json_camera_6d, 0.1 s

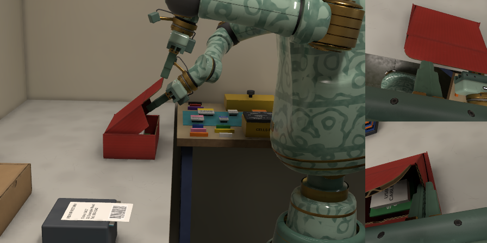R -97 -45 1622, -82 55 15, 2 -23 97, 2. L -47 -131 1442, -36 90 25, 0 -27 96, 0. Base. Camera 1260, 2 -97 -25
{"right": {"position": [-0.097, -0.045, 1.622], "rotation": [-0.565, -0.807, -0.173, 0.024, -0.226, 0.974], "gripper": 0.002}, "left": {"position": [-0.047, -0.131, 1.442], "rotation": [-0.932, -0.350, -0.092, 0.005, -0.267, 0.964], "gripper": 0.000}, "base": [0.000, 0.000, 0.000]}

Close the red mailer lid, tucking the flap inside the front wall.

{"right": {"position": [-0.097, -0.044, 1.622], "rotation": [-0.568, -0.806, -0.170, 0.024, -0.223, 0.975], "gripper": 0.000}, "left": {"position": [-0.049, -0.138, 1.483], "rotation": [-0.932, -0.351, -0.086, 0.004, -0.250, 0.968], "gripper": 0.000}, "base": [0.000, 0.000, 0.000]}
